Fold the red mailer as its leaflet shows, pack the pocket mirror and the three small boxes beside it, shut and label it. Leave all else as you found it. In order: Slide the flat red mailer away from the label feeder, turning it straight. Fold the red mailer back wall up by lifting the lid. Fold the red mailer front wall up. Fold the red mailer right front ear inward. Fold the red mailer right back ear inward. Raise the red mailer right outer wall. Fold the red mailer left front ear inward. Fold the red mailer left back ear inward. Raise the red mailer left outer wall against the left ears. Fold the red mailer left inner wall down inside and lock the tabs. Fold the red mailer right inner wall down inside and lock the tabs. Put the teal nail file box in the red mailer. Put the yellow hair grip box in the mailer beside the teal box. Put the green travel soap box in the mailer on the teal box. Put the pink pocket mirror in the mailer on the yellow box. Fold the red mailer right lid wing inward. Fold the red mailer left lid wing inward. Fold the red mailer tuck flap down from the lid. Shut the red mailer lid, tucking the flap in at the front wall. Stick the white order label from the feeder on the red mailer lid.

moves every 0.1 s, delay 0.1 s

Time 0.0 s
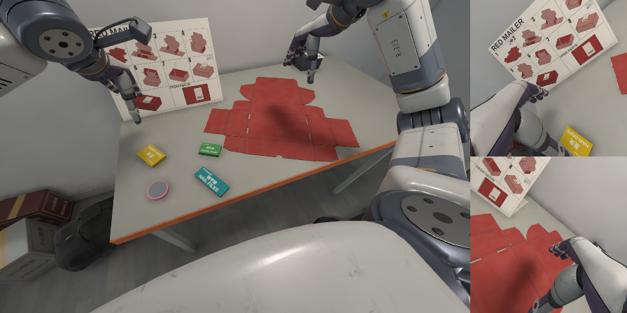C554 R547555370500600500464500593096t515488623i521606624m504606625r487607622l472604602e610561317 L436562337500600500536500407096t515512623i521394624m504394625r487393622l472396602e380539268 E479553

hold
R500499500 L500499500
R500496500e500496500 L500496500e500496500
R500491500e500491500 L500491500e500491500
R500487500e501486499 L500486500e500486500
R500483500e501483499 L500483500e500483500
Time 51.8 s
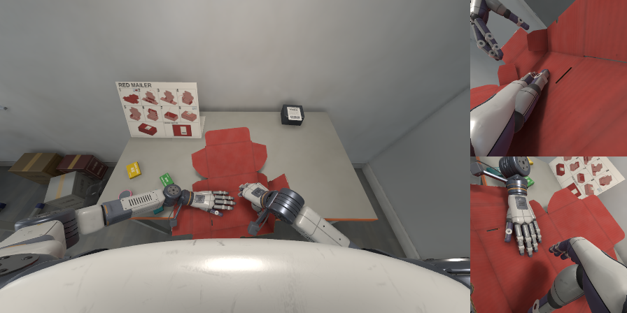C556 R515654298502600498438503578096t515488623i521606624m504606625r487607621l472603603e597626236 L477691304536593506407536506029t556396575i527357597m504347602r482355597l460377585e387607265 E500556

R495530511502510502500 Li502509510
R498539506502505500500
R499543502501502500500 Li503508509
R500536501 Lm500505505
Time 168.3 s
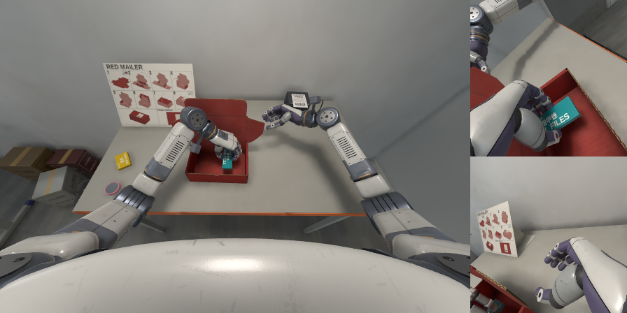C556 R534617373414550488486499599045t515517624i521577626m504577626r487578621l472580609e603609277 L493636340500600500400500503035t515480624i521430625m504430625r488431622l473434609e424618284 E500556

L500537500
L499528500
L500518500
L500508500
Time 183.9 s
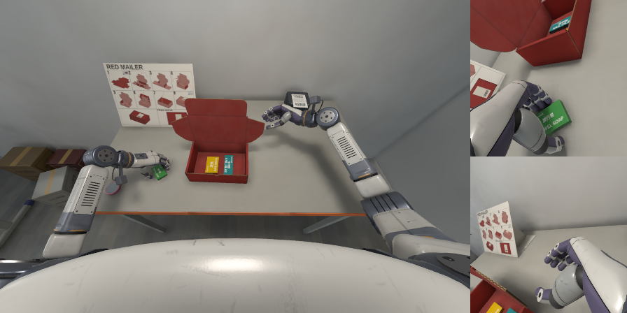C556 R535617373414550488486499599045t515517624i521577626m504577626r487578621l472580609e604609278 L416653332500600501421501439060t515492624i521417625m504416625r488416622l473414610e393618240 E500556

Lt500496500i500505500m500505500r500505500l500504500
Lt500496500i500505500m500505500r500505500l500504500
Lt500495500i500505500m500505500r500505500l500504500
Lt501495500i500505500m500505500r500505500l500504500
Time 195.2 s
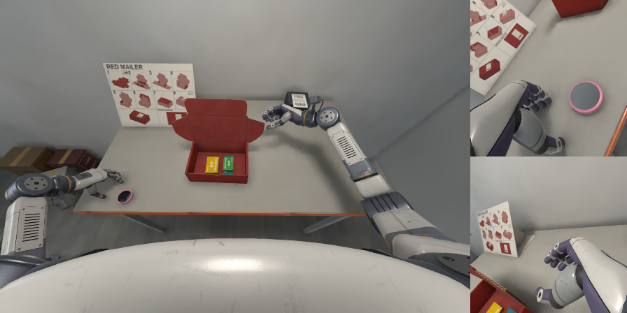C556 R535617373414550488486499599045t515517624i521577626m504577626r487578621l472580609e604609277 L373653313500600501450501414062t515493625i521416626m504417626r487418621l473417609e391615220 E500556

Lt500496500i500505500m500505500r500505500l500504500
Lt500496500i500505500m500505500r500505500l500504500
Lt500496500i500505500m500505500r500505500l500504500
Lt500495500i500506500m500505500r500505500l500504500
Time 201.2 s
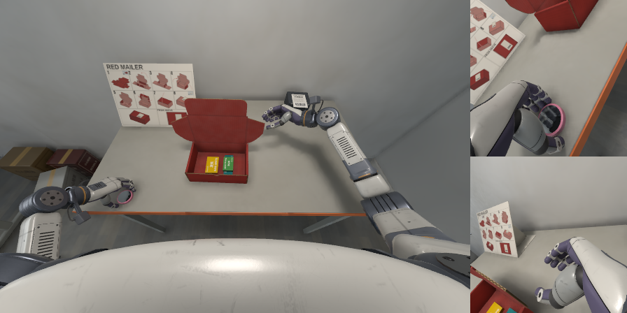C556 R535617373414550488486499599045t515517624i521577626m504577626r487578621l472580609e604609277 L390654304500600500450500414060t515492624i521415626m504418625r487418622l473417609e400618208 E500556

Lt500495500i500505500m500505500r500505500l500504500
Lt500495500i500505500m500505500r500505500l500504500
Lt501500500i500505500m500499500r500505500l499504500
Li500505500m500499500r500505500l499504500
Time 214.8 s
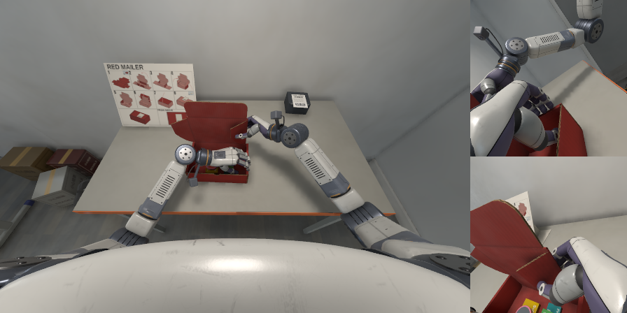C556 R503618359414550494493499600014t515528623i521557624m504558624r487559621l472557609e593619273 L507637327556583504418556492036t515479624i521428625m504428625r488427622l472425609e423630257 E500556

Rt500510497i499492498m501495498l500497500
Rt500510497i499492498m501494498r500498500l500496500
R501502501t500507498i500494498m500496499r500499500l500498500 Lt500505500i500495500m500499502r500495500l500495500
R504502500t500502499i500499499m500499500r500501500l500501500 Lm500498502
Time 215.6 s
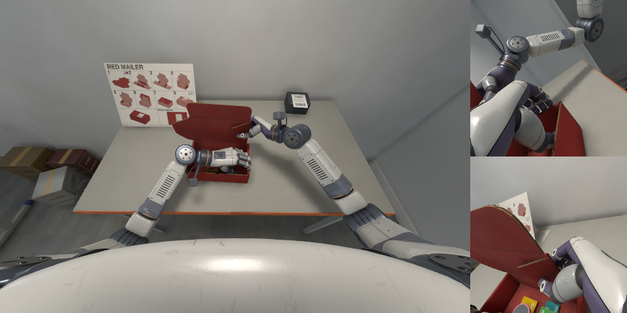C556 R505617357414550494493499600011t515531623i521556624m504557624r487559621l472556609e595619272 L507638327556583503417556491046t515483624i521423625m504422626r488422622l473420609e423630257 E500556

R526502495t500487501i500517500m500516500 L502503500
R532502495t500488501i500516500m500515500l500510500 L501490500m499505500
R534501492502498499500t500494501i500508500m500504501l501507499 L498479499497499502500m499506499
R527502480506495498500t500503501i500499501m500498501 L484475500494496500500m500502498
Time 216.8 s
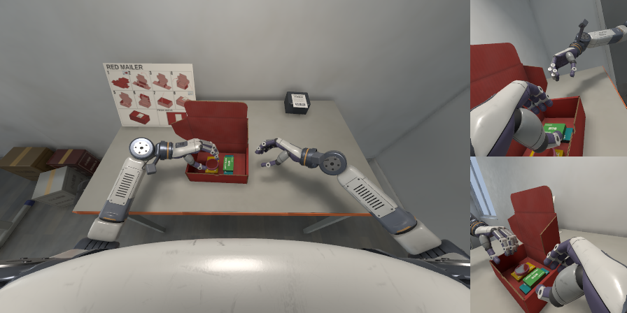C556 R524621328423563490465471589036t515521624i521572625m504573625r487572621l472575609e619608247 L474626328561578490427551454046t515484624i521422625m504423625r488422622l473420609e405625250 E500556

R455506492514487494500 L445497514485489496500
R456505493514488494500 L447498515486489497500
R457505495514488495500 L448498515486489497500
R456506498514488495500 L447498515485489496500
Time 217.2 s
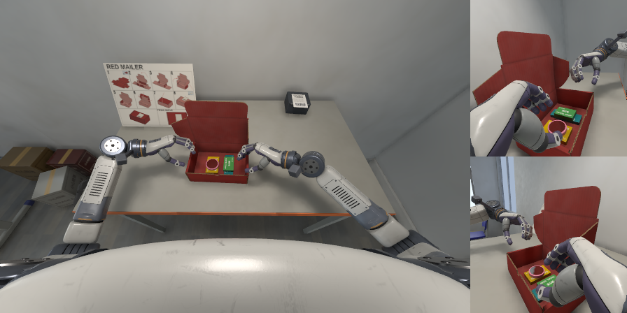C556 R509623325429570490450459576036t515521624i521572625m504573625r487572621l472575609e610615254 L455624332567572485437545436046t515484624i521422625m504423625r488422622l473420609e397620248 E500556

R457507502514488495500 L449498517485489496500
R456506504514489495500 L457497524485489497500
R456506504514488495500 L468496534486489497500
R457507504514488495500 L482495543486489497500
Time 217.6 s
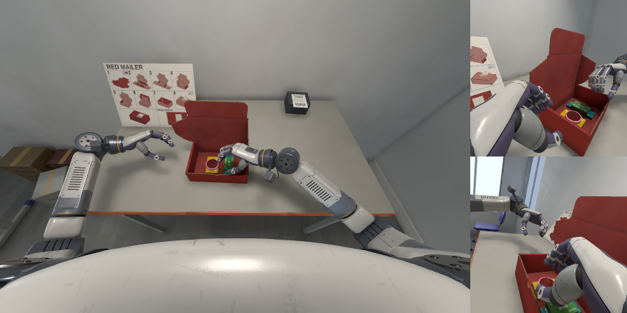C556 R489626325436577494434449555036t515521624i521572625m504573625r487572621l472575609e598620265 L432622340574564481453530417046t515484624i521422625m504423625r488422622l473420609e391615251 E500556

R457507505514488495500 L492494550485488496500
R456507504514489495500 L504493552485488496500
R457506504514489495500 L513493550486489497500
R463506503512490495500 L516493544488490498500
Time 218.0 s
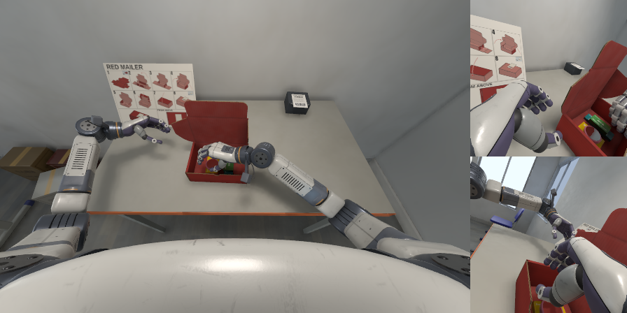C556 R471629326443582500422446532036t515521624i521572625m504573625r487572621l472575609e584621276 L428620359581555481468514406046t515484624i521422625m504423625r488422622l473420609e392610267 E500556

R471504502509492496500 L516494537490491498500
R484502501505496498500 L510496523494494499500
R494500500
L500500500500499500500
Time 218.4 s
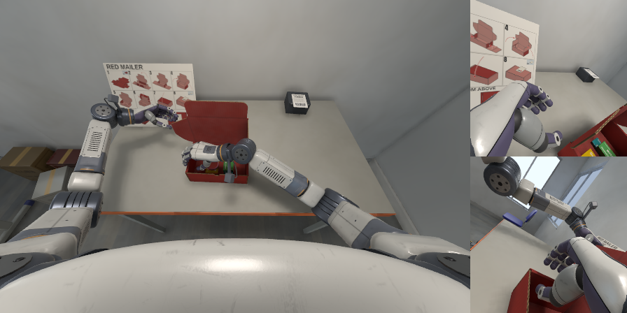C556 R459631327447585504417447516036t515521624i521572625m504573625r487572621l472575609e574620283 L434617374585550482479501402046t515484624i521422625m504423625r488422622l473420609e397607278 E500556

R500500499
hold
hold
R500509501500501500500 L511500498500501500500
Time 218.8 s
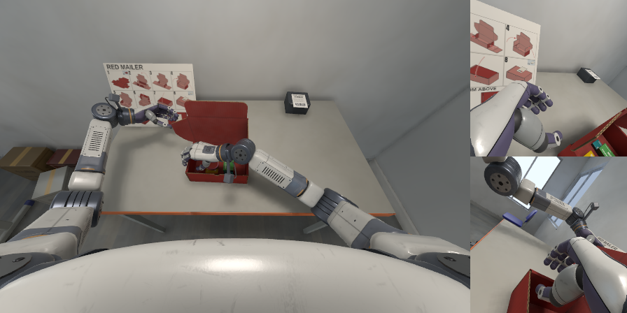C556 R459631327447585505417447516036t515521624i521572625m504573625r487572621l472575609e574620284 L434617374585550483480501402046t515484624i521422625m504423625r488422622l473420609e397607279 E500556

R499517501500502500500 L522500496
R498519500 L525500495500502500500
R499515500 L520500496
R499513500 L511500497
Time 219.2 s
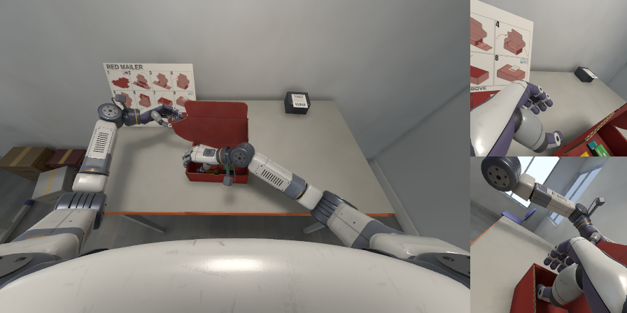C556 R459636328447585505417447517036t515521624i521572625m504573625r487572621l472575609e574621282 L440617373585550482478501402046t515484624i521422625m504423625r488422622l473420609e398609278 E500556

R499512500 L504501495
R499512500 L500502489
L499504481
Rm500497502 L499505476
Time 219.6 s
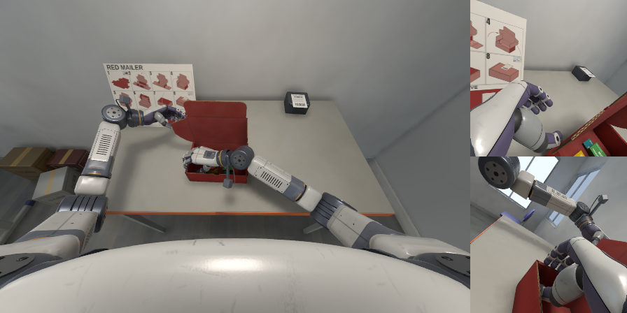C556 R458638328445584507418445517037t515521624i521573625m504574624r487572621l472575609e573622281 L443617370584550481478501402046t515484624i521422625m504423625r488422622l473420609e398610276 E500556

L501505475
Ri500499500 L507505476
Rm500496502 L512504478t501504501
R499511500 L518503483t501507501
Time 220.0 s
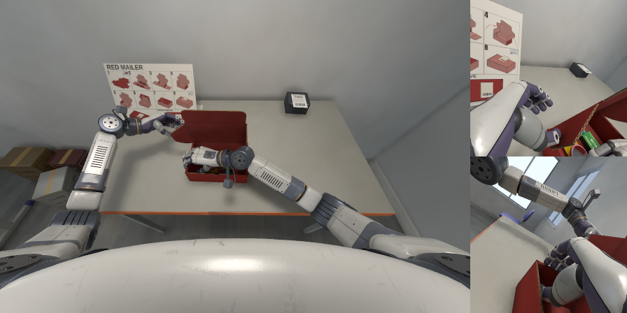C556 R458638328445583507418445517037t515521624i521573625m504574624r487572621l472575609e573622281 L444619360584550482478501402041t514479624i521422625m504423625r488422622l473420609e395614266 E500556

L522502487t502508501
L525499495t502508501
L526497502
Rm500496502 L523496508t502504500
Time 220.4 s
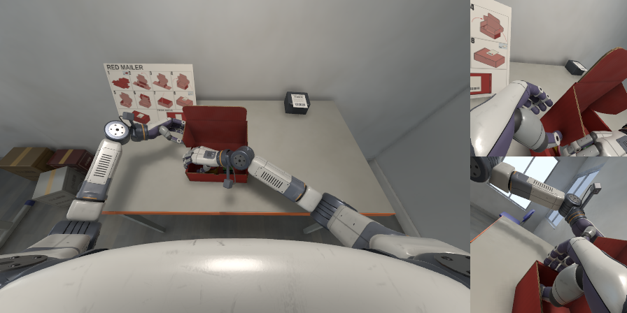C556 R458638328445583507418445517036t515521624i521572625m504573625r487572621l472575609e573622281 L451619355584550482478501402046t514483624i521422625m504423625r488422622l473420609e396616261 E500556

L519498510t502501500
L510499508t502500500
Lt502499500
Lt502498500
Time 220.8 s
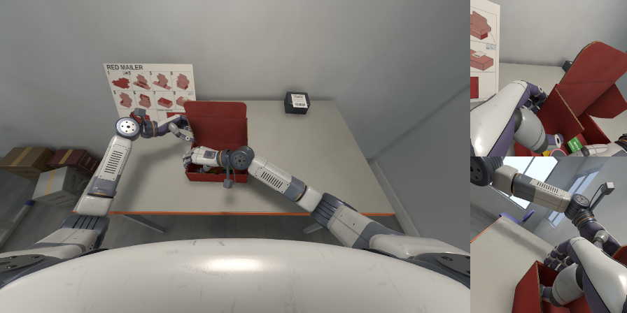C556 R458638328445583507419445517036t515521624i521572625m504573625r487572621l472575609e573622281 L460618357584550481478501403050t514488625i521422625m504423626r488422622l473420609e399617265 E500556

Lt502497500
Lt502497500
Lt502496500
hold
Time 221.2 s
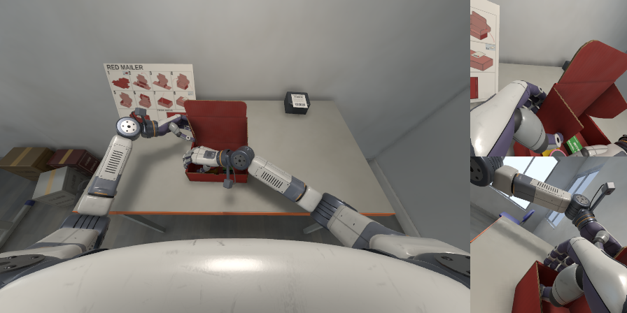C556 R458638328445583507419444517036t515521624i521572625m504573625r487572621l472575609e573622281 L460617358584550481478501403049t515487625i521422625m504423626r488422622l473420609e399617265 E500556

Lt501500500i500505500m500505500r500505500l500504500
L501500502499499499500t500501500
Li500505500m500505500r500506500l500504500
L502500502499498498500i500501500m500505500r500506500l500504500
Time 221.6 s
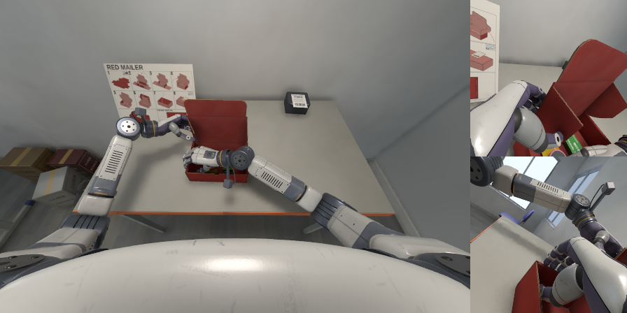C556 R458638328445583507419444517036t515521624i521572625m504573625r487572621l472575609e573622281 L460617358585550481478501402044t515486624i521426625m504426626r488426622l473423609e399617265 E500556

L502500502500498498500i500499500m500506500r500506500l500504500
L503500502500498498500t501498500i500501500m500501500l500506500
L503500502t502490499i500505499m500501499
L503500502499498498500m500500499
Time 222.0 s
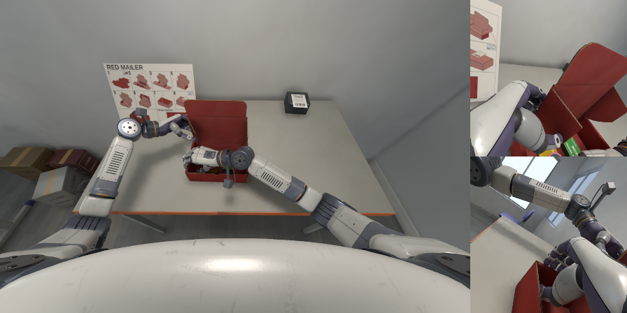C556 R458638328445583507419444517036t515521624i521572625m504573625r487572621l472575609e573622281 L461617358586548483480501402044t514487624i521426625m504430626r487432622l473428609e400618265 E500556

L502500502t502491499i500504499m500502499r500502499l500503500
Rm499496501 L502500502499498498500t501493499i500504499m500504499r500503499
R499508500 L502500502500498498500t501492499i500505499r500503499l500503500
R499502499 L503500502500498498500t501492499i500506499
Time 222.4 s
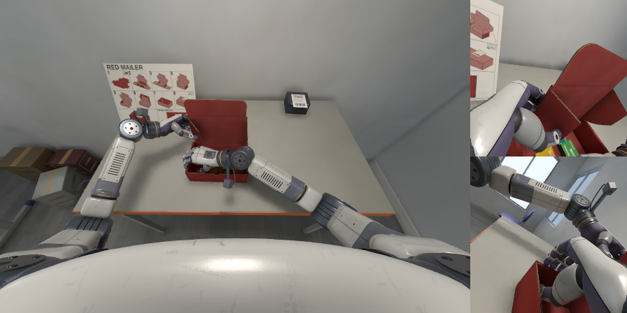C556 R458638328445583507419444517036t515521624i521572625m504573625r487572621l472575609e573622281 L462616358587546485482501402035t514481624i521430625m504431625r487433622l473432610e401618264 E500556

R499496499m500496501 L503499502500499498500t502491499i500506500m500503500r500502500l500502500
R499491499 L503499502499499498500t501491499i500506500m500504500r500502500l500502500
R500490499m501498500 L503499501499498498500t501490498i500506499m500504499r500501500l500502500
R501493500m501502499 L502499501t501489498i500509498m500506499r500501500l500503500
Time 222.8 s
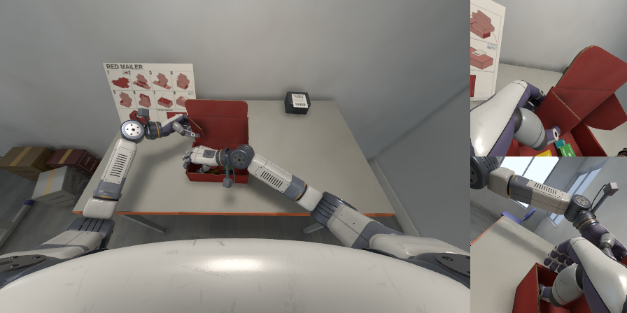C556 R459636327447584506417447517034t515521624i521572625m503569626r487572621l472575609e574621281 L464616359589544486485501401025t515475623i521435625m504435625r487436621l473435610e402619263 E500556

Rm500503499 L501499500t501489498i500509498m501506499r500501500l500503500
Rm500503499 Lt501490498i499508498m501506499l500503500
L500500500t500489497i499508498m500505499r500502500l500503500
Lt500489497i499508498m500505499l500504500
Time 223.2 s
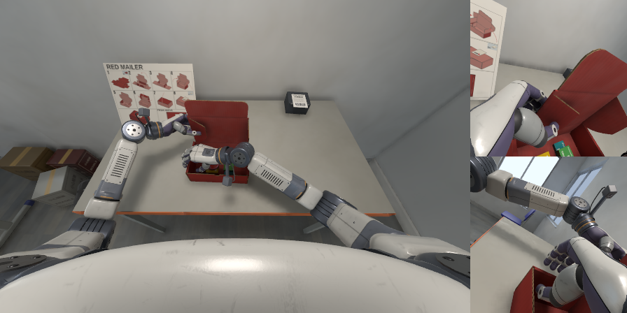C556 R459634327447585506417447517036t515521624i521572625m504572625r487572621l472575609e573621282 L465616359590543488486500401012t516468623i521441624m504441624r487437621l473439610e402620263 E500556

Lt500489497i500508498m500505499
Lt501489497i500508498m500505499r500502500l500503500
R500498499500501499500t500494500i500506500m500506500r500506500l500506500 Lt501488496i500509498m500505499l500503500
R504490499499504496500t500482500i500518500m500518500r500518500l501514500 Lt501486495i500510497m500506498r500502499
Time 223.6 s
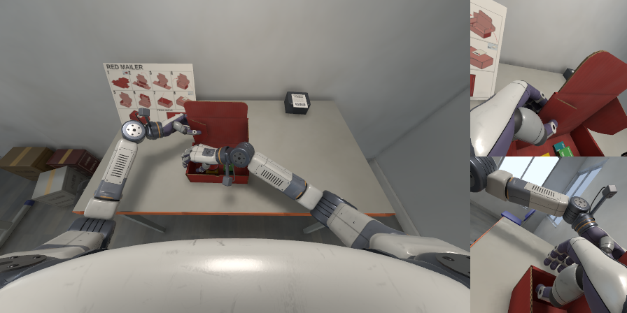C556 R459634327447585505417447517036t515521624i521572625m504572625r487572621l472575609e574621282 L465616359590543488486500401004t515464622i520445623m504444623r487438621l473442610e402620263 E500556

R508480498498507492500t500472500i500528500m500524501r500524502l500521497 Lt501483494i500511496m500507498r500502499l500503500
R513473498496511489500t500475499i500527498m500525500r500527500l500520494 Lt501481493i499511495m501507497
R514468497496513487500t500483498i500516498m500518499 Lt501480492i499512495m501508497l500503500
R515467498496514486500m500510499l500507497 Lt501479492i499513495
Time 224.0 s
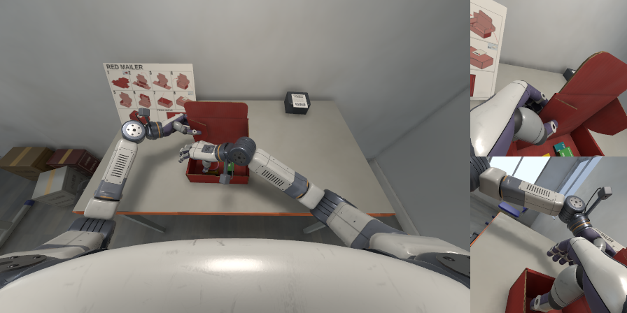C556 R462628327456590507414456526088t515495625i521600626m504597626r487598623l472596606e573620283 L465616359590543488486500401003t515464623i521446624m504446624r487441620l473446610e402620263 E500556

R515467499495514486500 Lm500509497
R512468498495515488500
R508468497496516491500l500502499e488480527
R504470496497518494500e485481525
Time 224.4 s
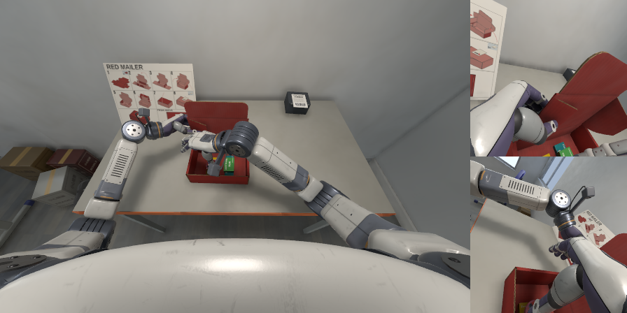C556 R469615326475596508415474546096t515488623i521606624m504606625r487606622l472603603e568617289 L465616359590543488486500401003t515464623i521446624m504446625r487441620l473448610e402620263 E500556

R501471496497519496500e480483521
R499472494496519497500e478480522
R498471495497519497500e482470528
R499472496497520497500e484462532 L500500500
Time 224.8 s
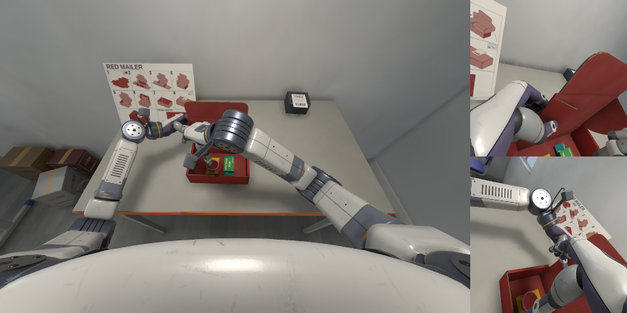C556 R470602325483598509429482568096t515488623i521606624m504606625r487606622l472605602e561609299 L465616359590543488486500401003t515464623i521446624m504446625r487441620l473448610e402620263 E500556

R499472497497520497500e483458531 Lt501478491m501509495
R498473502497519497500e482456528
R496474508497519497500e482453525
R495475513497520497500e482452522
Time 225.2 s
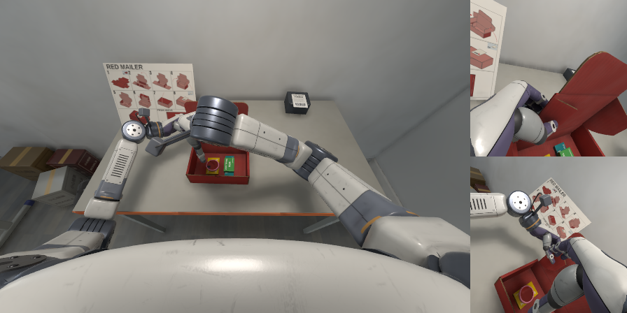C556 R470591324490599509450487586096t515488623i521606624m504606625r487606622l472605602e555593311 L465616359590543488486500401003t515464623i521446624m504447625r487441620l473448610e402620263 E500556

R495476515497520497500e483451519
R495476515497519497500e484451515
R495476517498519497500e487451512
R496479524498516498500e493452509
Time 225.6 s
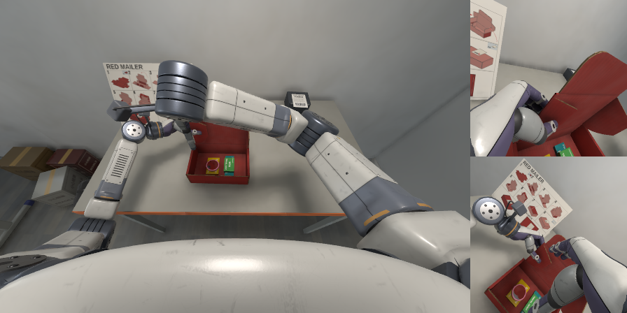C556 R468581329496600507475492597096t515488623i521606624m504606625r487606622l472605602e548573318 L465616359590543488486500401003t515464623i521446624m504447625r487441620l473448610e403620263 E500556

R497483532498511499500e501456507
R499489544499506499500e510459505
R501494552e514460503 Le500499499
R502497557e513467501
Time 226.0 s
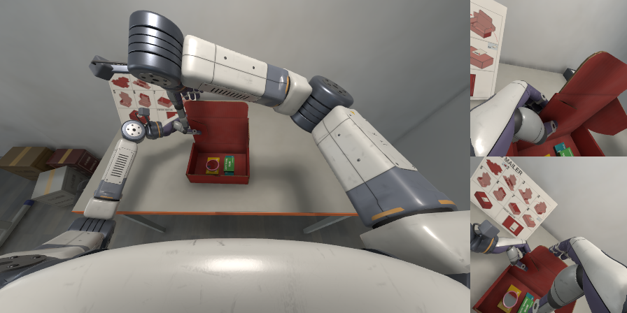C556 R467574339500600505491495599096t515488623i521606624m504606625r487606622l472605602e547554322 L465615359590543488486501401003t515464623i521446624m504447625r487441620l473448610e402619263 E500556

R502500557e505482500
R501505555500499501500e501485499
R500512549499499501500e497482499
R501522533e500488499 Lt500479491i499512495m500510494
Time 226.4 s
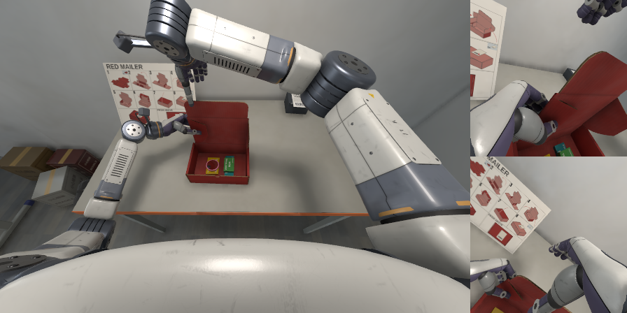C556 R467574364500600504492496600096t515488623i521606624m504606625r487606622l472605602e549544322 L465615359590543488486501401003t515464623i521446624m504447625r487441620l473448610e402619263 E500556

R500528511e500502501
R500525487502500500500e508508501
R499521471505500500500
R499522466507500500500t500512505 Lt502474489i499513494m502511494r501501500
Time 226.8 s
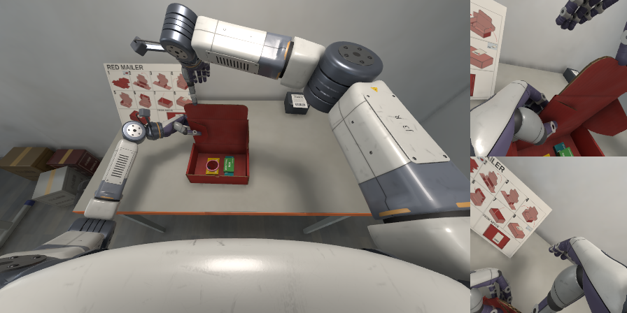C556 R467580371499600503493497600096t515478619i521606624m504606625r487606622l472605602e549542322 L465616359590543488486501401003t513465623i521447624m502447624r487441620l473448610e402620264 E500556

R500524467507499500500t500516506 Lt503470487i499514494r501502500l500502499
R499522469507499500500t500507503 Lt503472488i499513494
R499522471507499500500t500501500 Lt501478492i498510496m502509495r500501500
R499524480506500500500t500497499 Lt501478491
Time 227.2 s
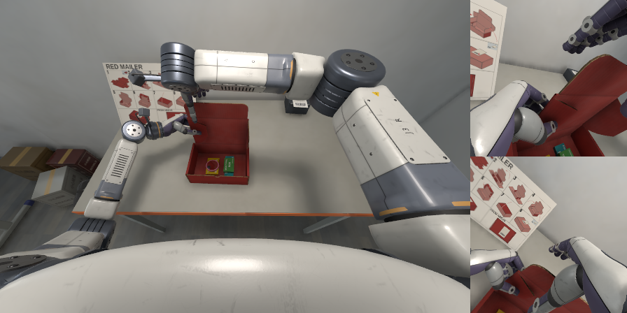C556 R467588358499599511492489599096t515490624i521606624m504606625r487606622l472605602e553545321 L465616359590543488486500401002t514465623i523447625m502447624r488442620l473449609e402619263 E500556

R500524490505500500500 Li498511495r500501500
R500517497503500500500e499505500 Lm502510494
hold
hold
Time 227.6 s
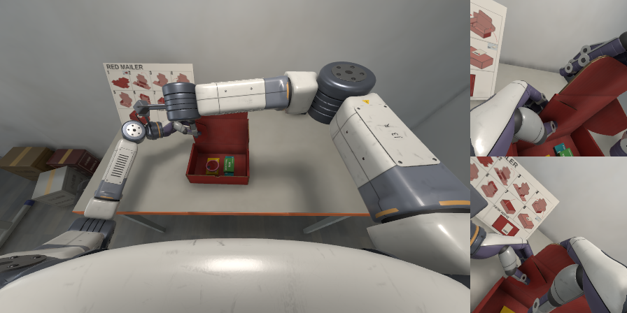C556 R467597353499598518492482598096t515488623i521606624m504606625r487606622l472605602e553550322 L465616359590543488486500401003t514465623i522447625m503447624r488443621l472449609e403620263 E500556

R500500499
hold
R500492503499500500500
R501476506497500500500
